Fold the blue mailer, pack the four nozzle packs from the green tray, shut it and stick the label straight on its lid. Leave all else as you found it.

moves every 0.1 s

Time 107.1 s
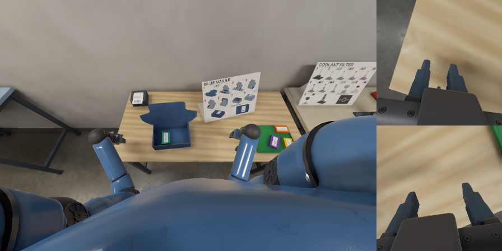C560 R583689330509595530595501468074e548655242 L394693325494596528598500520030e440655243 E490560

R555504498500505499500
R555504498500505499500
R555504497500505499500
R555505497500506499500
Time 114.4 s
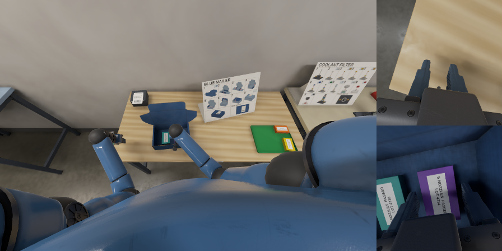C560 R484705340497595531600500509074e541654264 L394693325494596528598500520030e440655243 E490560

hold
R500497499
R500478498
R502457496500501500500
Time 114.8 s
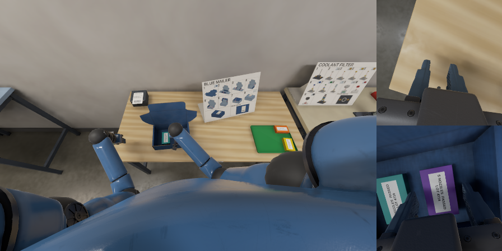C561 R484698339497595531600500509074e541654264 L394693325494596528598500520030e440655243 E490560

R511452497500505500500
R524459498500510500500
R539474501500514500500
R550489504500516499500
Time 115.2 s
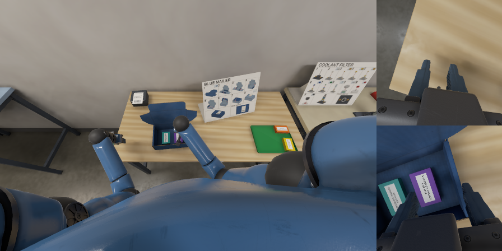C560 R497683339502595531600501492074e543654264 L394693325494596528598500520030e440655243 E490560

R554497505500516499500
R554500505500515500500
R554502505500514500500
R554503505500514499500
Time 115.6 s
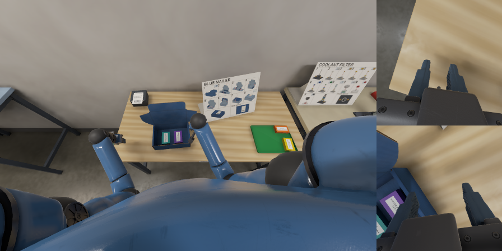C560 R518683341507595530596501473074e549655258 L394693325494596528598500520030e440655243 E490560

R554504505500514499500
R555504505500514499500
R555504505500514499500
R554504505500514499500
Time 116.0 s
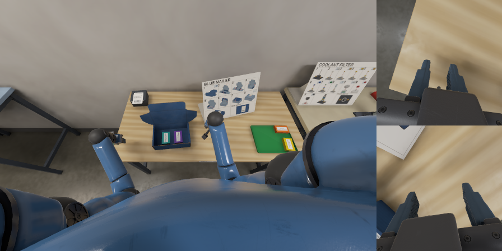C560 R545685344515595527587500451074e552656254 L394693325494596528598500520030e440655243 E490560

R554504505500514499500
R554504505500514500500
R554504505500514500500
R554504505500514499500
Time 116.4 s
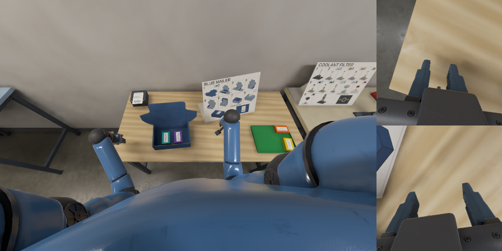C560 R569687346519595523575501434074e553655256 L394693325494596528598500520030e440655243 E490560

R555504505500514499500
R554504506500513499500
R554504505500513499500
R554504505500514499500
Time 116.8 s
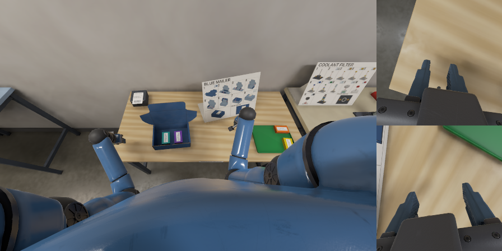C560 R589689348524595519562500421074e556655263 L394693325494596528598500520030e440655243 E490560

R554504505500514499500
R554503505500514499500
R554503505500514499500
R554504505500514499500
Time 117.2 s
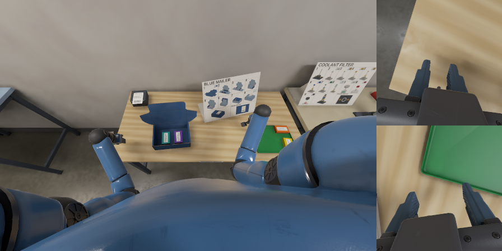C560 R616691351528595512541500409074e563653273 L394693325494596528598500520030e440655243 E490560

R554504505501514500500
R554503504501513500500
R553503504500513499500
R553503505500514499500
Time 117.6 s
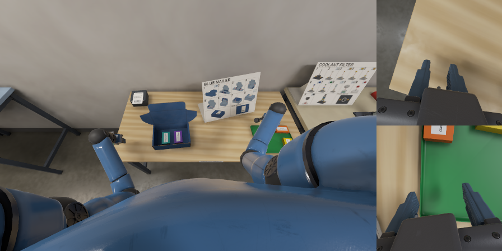C560 R637692352530595508524500403074e574647283 L394693325494596528598500520030e440655243 E490560

R554503505500514499500
R554503505500513500500
R553503505500513500500
R550503504500513499500
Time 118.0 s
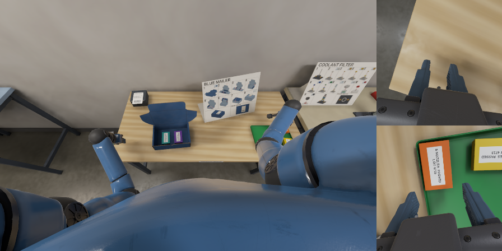C561 R660694355530595501504500400074e590636294 L394693325494596528598500520030e440655243 E490560

R531501502500508499500
hold
hold
R499499500
